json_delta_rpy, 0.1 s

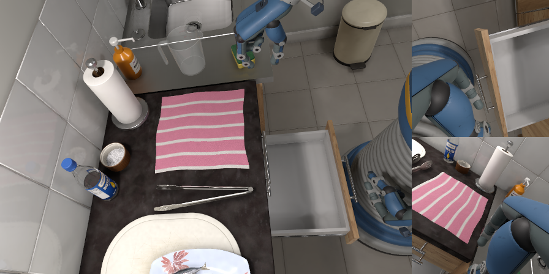R 621 -184 1023, -3 5 -100, 100 0 -3, 31, tips 27 31 198, 28 107 200, 10 70 120, -19 65 107. L 272 125 662, 33 -92 -22, 4 -22 98, 17, tips 26 -45 198, 28 -106 200, 11 -70 119, -18 -65 106. Camera 645 490 1774, 18 -48 -86, -98 0 -20

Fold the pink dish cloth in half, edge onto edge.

{"right": {"position": {"x": 3.7, "y": 1.6, "z": -1.2}, "grip": 0.13, "index": {"index_x": 0.1, "index_y": -2.5, "index_z": -0.5}}, "left": {"position": {"x": 16.2, "y": -5.6, "z": 17.2}, "rotation": {"roll": 2.5, "pitch": -2.3, "yaw": -3.5}}}
